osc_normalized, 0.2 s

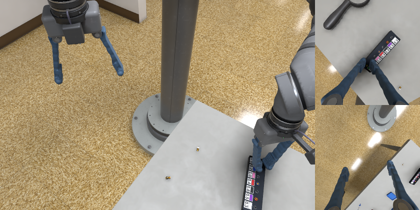R 504 -310 227, 0 0 -100, -8 100 0, 124. L 689 105 31, 15 1 -99, 9 -100 0, 12. Camera 925 -199 628, -61 7 -79, 11 99 0

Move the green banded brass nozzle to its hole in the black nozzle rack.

[0.000, 0.000, 0.000, 0.000, 0.000, 0.000, -1.00, 0.000, 0.000, 0.025, 0.000, 0.000, 0.000, 0.81]
